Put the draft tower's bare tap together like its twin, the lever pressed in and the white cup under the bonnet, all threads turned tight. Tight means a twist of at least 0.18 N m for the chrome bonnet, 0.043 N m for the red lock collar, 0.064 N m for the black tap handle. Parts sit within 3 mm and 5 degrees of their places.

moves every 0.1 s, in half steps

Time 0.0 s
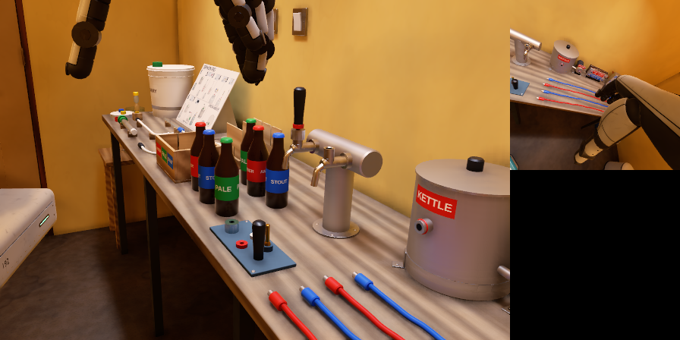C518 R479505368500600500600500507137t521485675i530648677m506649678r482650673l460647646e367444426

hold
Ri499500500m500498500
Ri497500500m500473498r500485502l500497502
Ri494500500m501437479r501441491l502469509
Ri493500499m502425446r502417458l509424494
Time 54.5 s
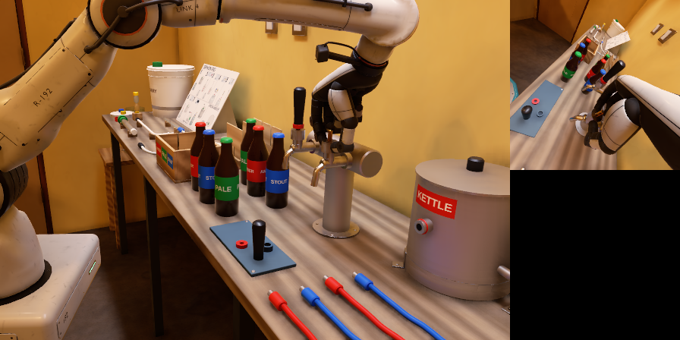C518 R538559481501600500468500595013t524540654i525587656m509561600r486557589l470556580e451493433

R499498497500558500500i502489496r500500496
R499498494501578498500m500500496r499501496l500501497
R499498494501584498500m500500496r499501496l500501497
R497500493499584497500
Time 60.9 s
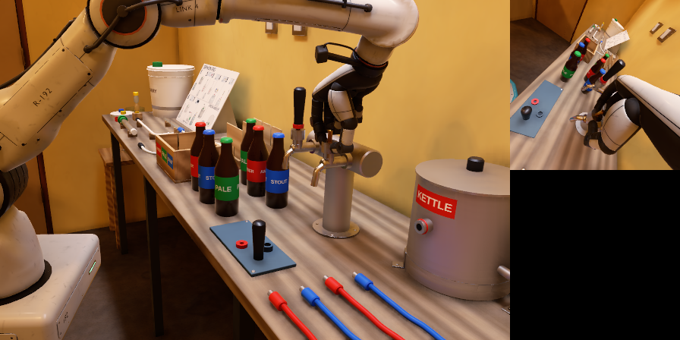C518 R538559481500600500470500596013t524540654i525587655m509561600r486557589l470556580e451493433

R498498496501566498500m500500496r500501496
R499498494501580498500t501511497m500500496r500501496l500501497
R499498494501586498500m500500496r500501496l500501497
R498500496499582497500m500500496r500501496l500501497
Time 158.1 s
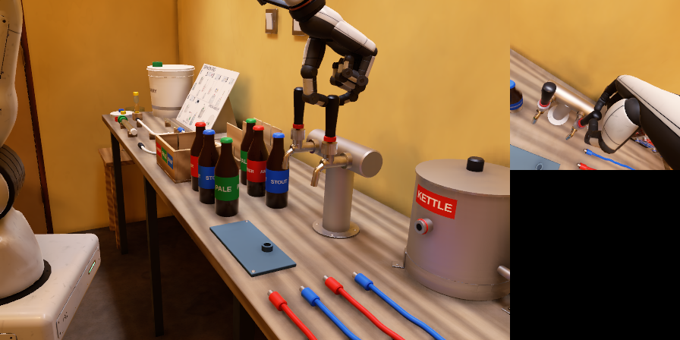C518 R538536479500600501594500535010t525544654i525587656m509564589r485561580l469559572e411471430

R496502495498558499500
R498502496498558499500
R496502495498562499500
R496502495497570501500
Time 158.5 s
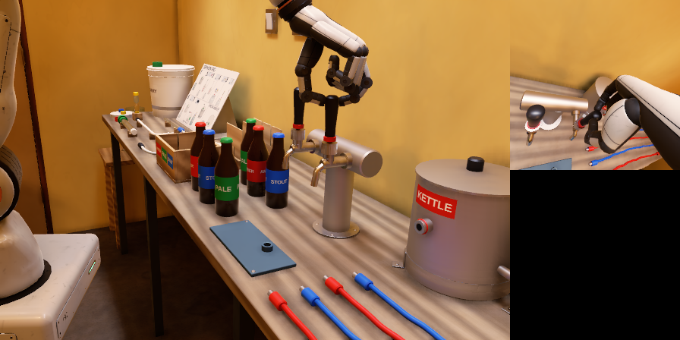C518 R537536479500600502599500490010t525544654i525587656m509564589r485561580l469559572e409471432

R495502497497580501500
R497502498497590501500
R497502498497588501500
R497502498499586502500
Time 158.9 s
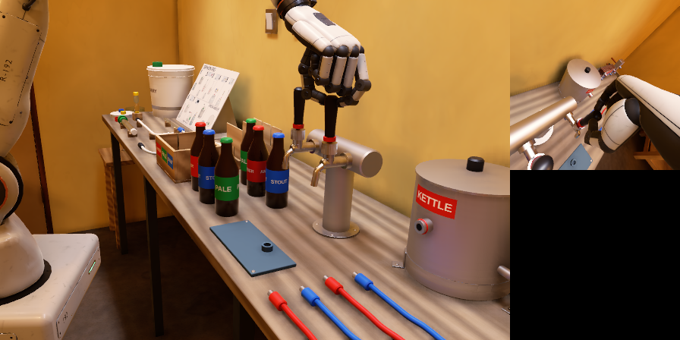C518 R537536479502600501572500431010t525544654i525587656m509564589r485561580l469559572e419475441

R496502500498578503500
R496502500498570503500
R496502500498566503500
R496502500498560503500
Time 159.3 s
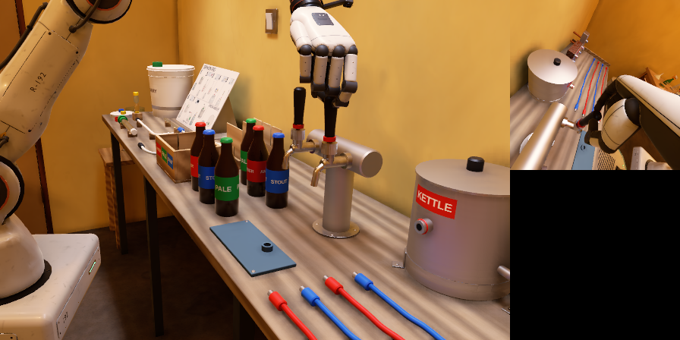C518 R536536479502600500527500404010t525544654i525587656m509564589r485561580l469559572e434485452

R496502500500550504500t500508497i501493497
R497502501501530503500t500502499i500497499
R498500499t500499500i500501500
Rt501499500i500501500
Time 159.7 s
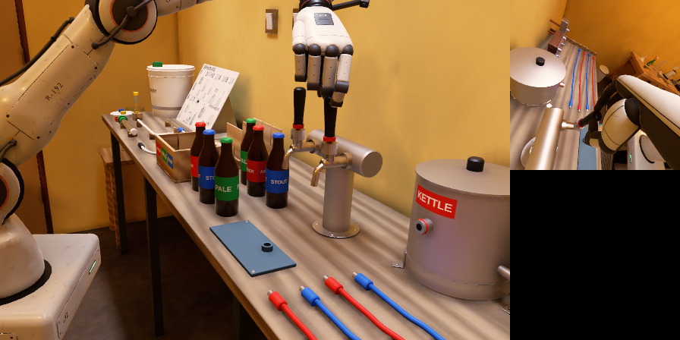C518 R536536479501600500509500400013t524542654i525588656m509564589r485561580l469559572e442493457

R498500496499496502500t501498500i500502500
R498498496499478502500t500498500i500502500
R498498496500458500500t499496500i499504500
R498496496501446498500t499496500
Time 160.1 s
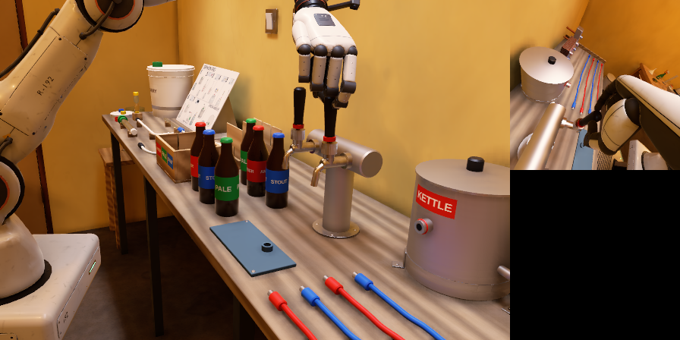C518 R536537479499600499530500405018t524539654i524592656m509564589r485561580l469559572e437488454

R498496496501436498500
R499496497503430499500t500501500i500502500m500498507r501497504l500497504
R499496497504424498500m500499508r501496506l500498504
R499496497502420497500m500500509r501498509l500498508
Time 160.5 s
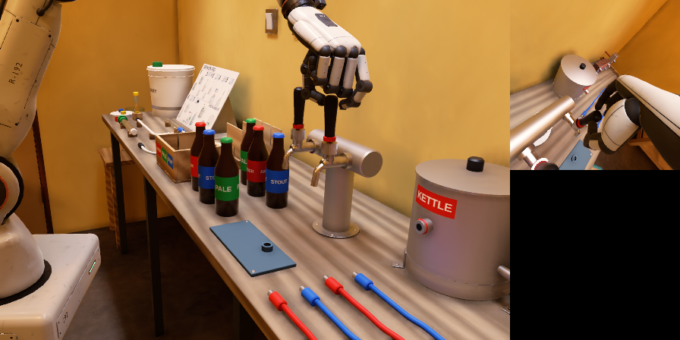C518 R537537479499600499576501435018t524539654i524594657m509562597r486558585l468557576e423477444

R499494497502414497500m500500508r500499507l500499505
R499494497504410498500m500499507r499500506l501500503
R499494497504416498500l501500502
R501496498505426496500m500500502r500500503l501500502
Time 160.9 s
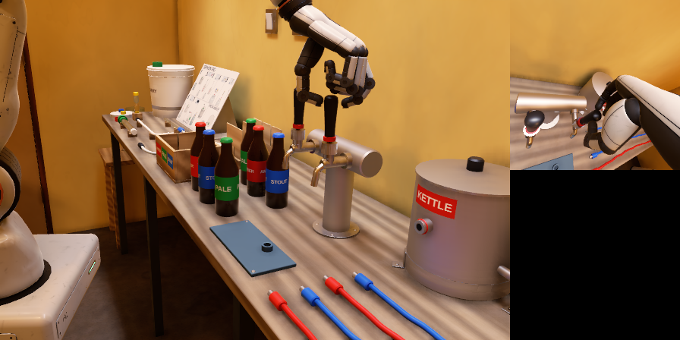C518 R537536479499600499600501493018t524539654i524594657m509561604r486557592l469556582e411472434

R501496498505434496500l501500502
R502494497504440498500l501500502
R502494497504442498500
R501496498504444498500l500499502
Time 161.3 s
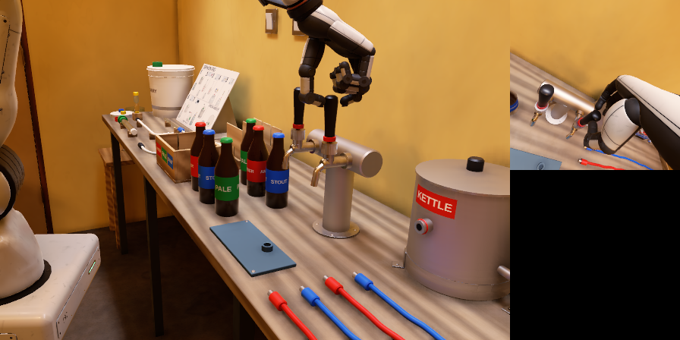C518 R538536479500600499592500539018t524539654i524594657m509562605r486557594l470556584e410471430

R499496497504444498500l500499501
R500496500503444499500
R500498500502440501500
R500498500502438501500m500500501
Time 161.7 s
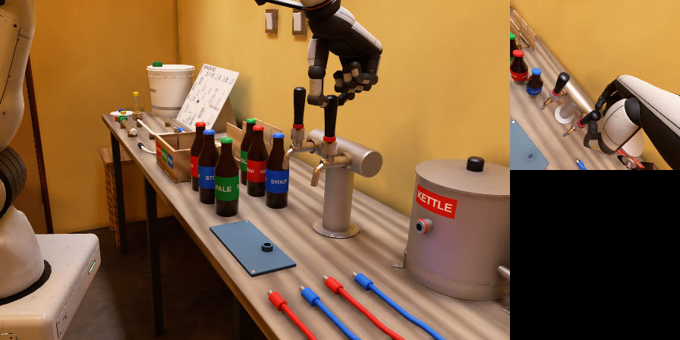C518 R538536479501600499567500574018t524539654i524594657m509562605r486557594l470555585e417473430

R500498500503434499500
R500498500502426501500
R499498502501422503500
R499498502502424504500
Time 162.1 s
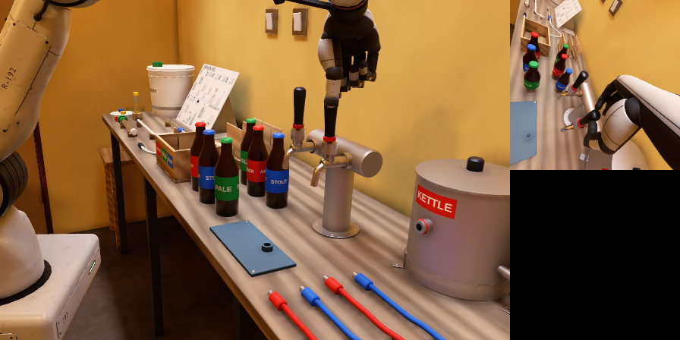C518 R538536480502600499517501599018t524539654i524594657m509562606r486557594l470555585e432479430

R497498501502426504500t500502500i500498500
R498498499501430503500t500505500i500495500
R497498501501438503500
R496500500500458504500i501495500
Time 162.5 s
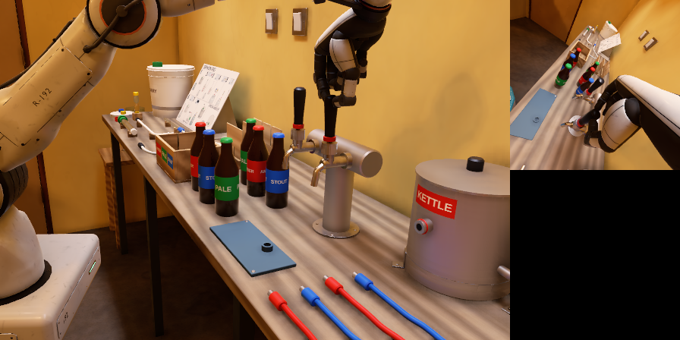C518 R538536480502600501468500595012t524543654i525590657m509562606r486557594l470555585e451493433

R496500500500484504500t500497501i501495500
Rt500497500i500499499
Rt500503498i500496497m500500497r500500498l501500498
Rt501508497i501493496m500499495r500500496l501501496
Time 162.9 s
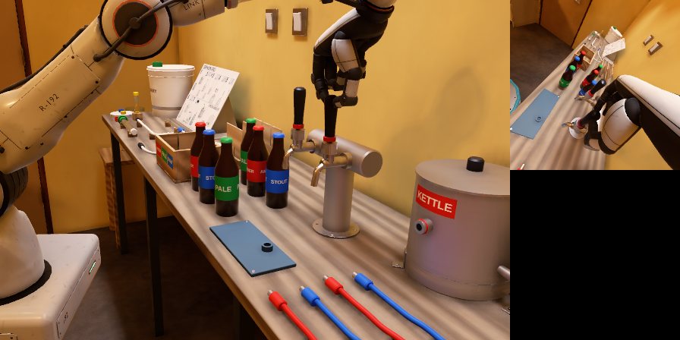C518 R538536481501600500465500594011t524542654i525588656m509562604r486557593l470555583e455497434

Rt501509497i502491496r500500496
Rt501508497m500500495r500500496l501501496
R499500497500516500500t501514495i502487494m500500495r500500496l501501497
R499502497500538500500t501515494i502486493m500500496r500500496l500501497
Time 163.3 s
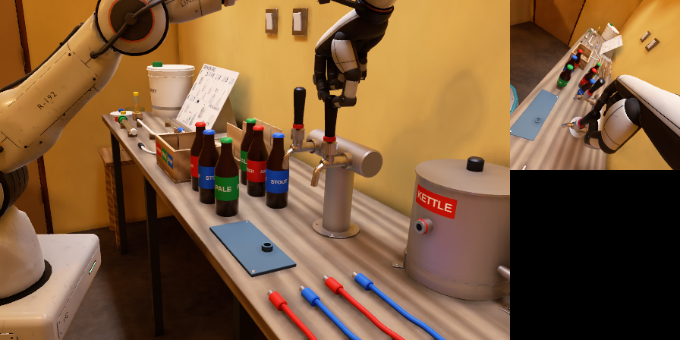C518 R538537481500600500473500596009t524544653i525586655m509561597r486557587l470557578e454496434

R498502496501554498500t502517494i503483493m500500496r500501496l500501497
R499506494501566498500m500500496r500501496l500501497
R499508494501572498500m500500496r500501496l500501497
R499512494499574497500t503517494m500501497r499501497l500501497
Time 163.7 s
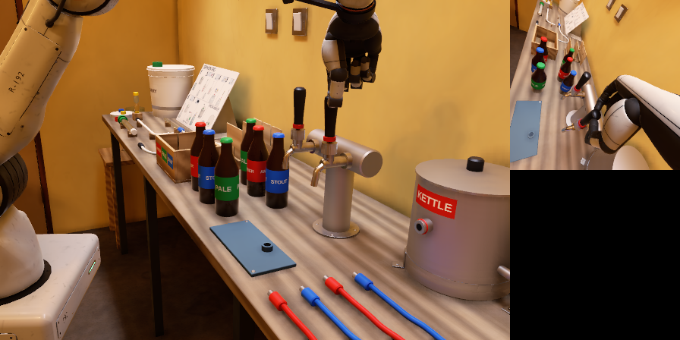C518 R538537480499600500523500597008t524544653i526586655m509561592r486558582l470558574e437482431

R499514494500576496500
R497514493500574496500m500502498r499502498l500501498
R496514495499570497500
R496514495499566497500
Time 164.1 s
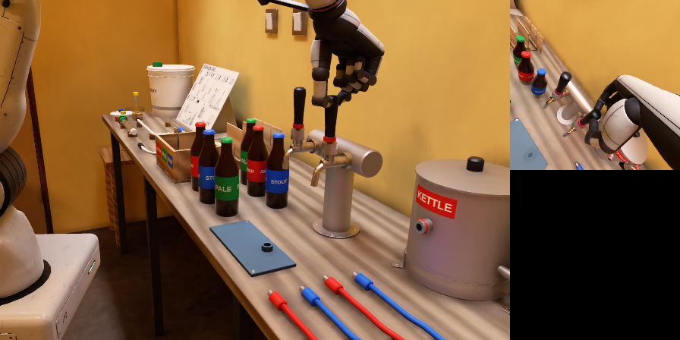C518 R538537479499600501570500571009t524544653i526586655m509563590r486560580l469560572e420474429

R495514497499560497500m500501499r500502499
R495514497498556499500
R497514498497556501500
R497514498497558501500
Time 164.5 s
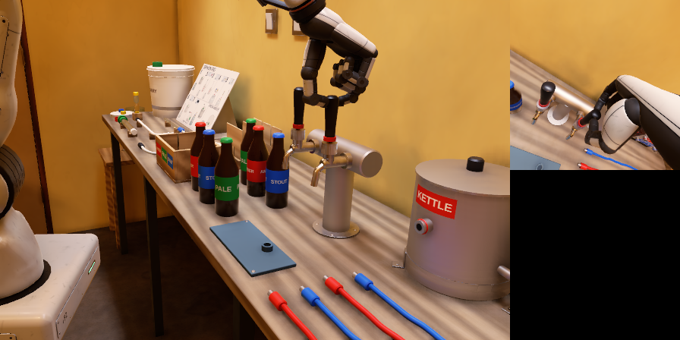C518 R538537479500600502594500534010t524544653i526586655m509564589r486561579l469560572e411471430

R497514498497556498500
R497514498497558498500
R494514498497562501500
R494514498498566503500
